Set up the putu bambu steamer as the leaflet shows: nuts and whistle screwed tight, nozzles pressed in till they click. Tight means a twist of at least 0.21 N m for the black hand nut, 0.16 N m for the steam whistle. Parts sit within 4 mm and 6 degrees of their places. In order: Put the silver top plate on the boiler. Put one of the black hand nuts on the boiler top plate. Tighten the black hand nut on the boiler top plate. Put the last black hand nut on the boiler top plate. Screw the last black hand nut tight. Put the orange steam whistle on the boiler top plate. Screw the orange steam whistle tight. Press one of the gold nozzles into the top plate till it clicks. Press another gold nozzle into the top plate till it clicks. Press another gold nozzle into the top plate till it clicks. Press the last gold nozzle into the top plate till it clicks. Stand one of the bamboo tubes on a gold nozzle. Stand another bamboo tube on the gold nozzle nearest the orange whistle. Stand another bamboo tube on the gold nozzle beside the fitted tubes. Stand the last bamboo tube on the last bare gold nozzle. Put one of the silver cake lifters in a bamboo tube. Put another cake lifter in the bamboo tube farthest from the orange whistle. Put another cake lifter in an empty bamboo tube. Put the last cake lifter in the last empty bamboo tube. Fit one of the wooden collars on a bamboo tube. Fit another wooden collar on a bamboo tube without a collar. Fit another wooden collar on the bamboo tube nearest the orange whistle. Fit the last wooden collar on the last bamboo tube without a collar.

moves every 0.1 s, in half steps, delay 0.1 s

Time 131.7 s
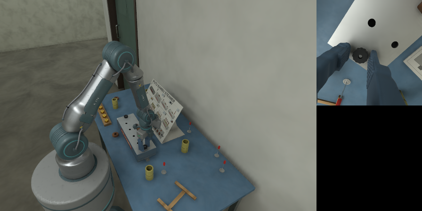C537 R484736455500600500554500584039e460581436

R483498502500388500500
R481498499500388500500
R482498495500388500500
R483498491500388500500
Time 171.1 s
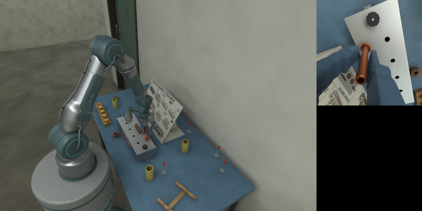C537 R481723470500600500400500506023e449574436

R504498488500388500500
R505498493500398500500
R505498496498414499500
R504498498499440499477
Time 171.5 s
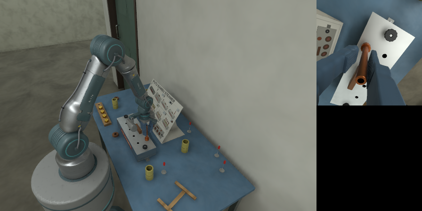C537 R482723468499600500427500432023e450574435

R502498499500472500500
hold
hold
hold
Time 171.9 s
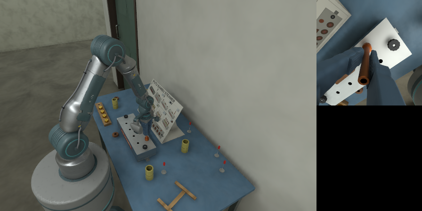C537 R482723468500600500448500414013e450574435

hold
R499498498500516500500
R498498501500544500500
R499498503500572500500
